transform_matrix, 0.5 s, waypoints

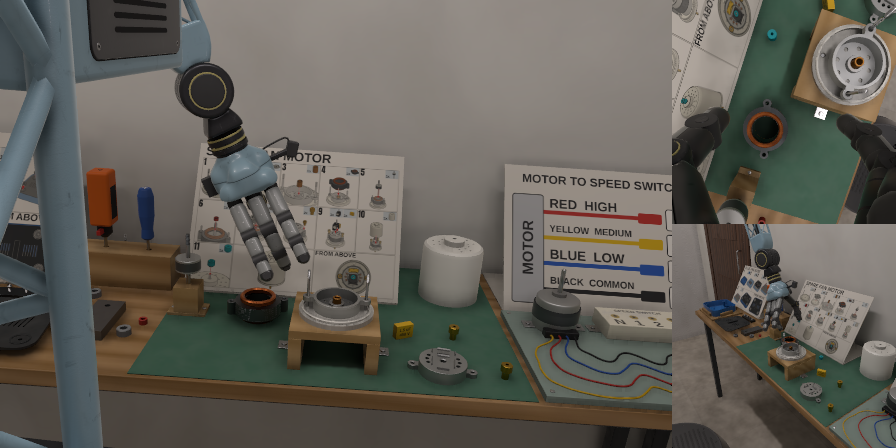R 631 -117 935, 13 -40 -91, -94 -33 1, 114, tips 0 -70 176, 30 125 157, 0 67 178, -30 122 159. Base. Camera -286 -278 1285, 95 6 -32, 9 -99 6
matrix: 0.301 -0.945 0.128 0.631 -0.856 -0.327 -0.401 -0.117 0.421 0.011 -0.907 0.935; gripper: 0.114; thumb: 0.000 -0.070 0.176; index: 0.030 0.125 0.157; middle: 0.000 0.067 0.178; ring: -0.030 0.122 0.159
base: 0.000 0.000 0.000

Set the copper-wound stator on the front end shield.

matrix: 0.272 -0.952 0.142 0.650 -0.825 -0.306 -0.476 -0.086 0.496 0.012 -0.868 0.869; index: 0.030 0.124 0.157; middle: 0.000 0.068 0.178; ring: -0.030 0.125 0.156
